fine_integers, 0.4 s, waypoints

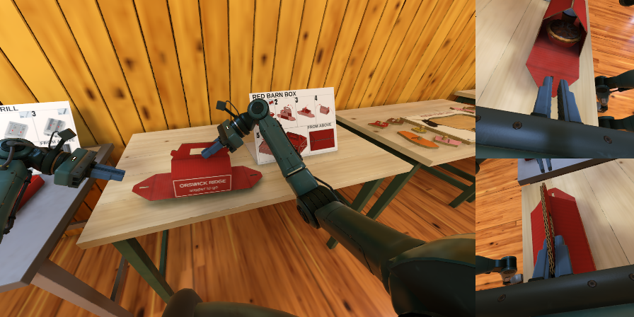R 556 -44 970, 3 82 -58, 100 -4 0, 4. L 567 220 932, 0 -85 -53, -100 0 0, 10. Base. Camera 114 -24 1263, 78 -22 -59, -27 -96 0
55585,-4448,97017,-16826,-16196,-8660,389,56711,22030,93202,16050,-16107,8934,1009,0,0,0

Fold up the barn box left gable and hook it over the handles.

55573,-4476,97036,-16804,-16179,-8679,538,56888,24649,86469,16066,-16103,8943,9,6,10,3
